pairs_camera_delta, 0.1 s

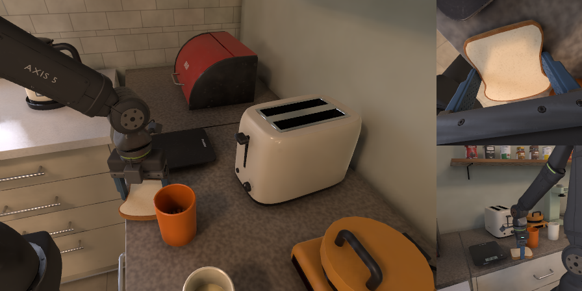R -171 115 609, 0 81 59, 100 1 -1, 89. Camera 471, 1 -80 -59

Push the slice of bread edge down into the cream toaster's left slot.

position x=-8 y=+3 z=-4 rotation rx=+0.2 ry=+7.6 rz=+5.8 grip=-1
